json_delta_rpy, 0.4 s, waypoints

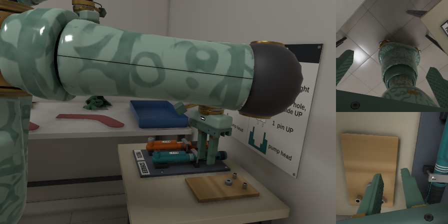R 507 -289 71, 0 0 -100, 30 95 0, 28. L 439 174 320, 0 0 -100, 0 -100 0, 110. Base. Camera -16 -592 330, 74 63 -24, 65 -75 6

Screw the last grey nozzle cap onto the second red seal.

{"right": {"position": {"x": 17.7, "y": -53.7, "z": -15.8}, "rotation": {"roll": -0.2, "pitch": -0.3, "yaw": 37.2}}, "left": {"position": {"x": 0.0, "y": -0.1, "z": 0.0}}, "base": {"forward": -0.1, "left": -0.1, "turn_left": 0.0}}
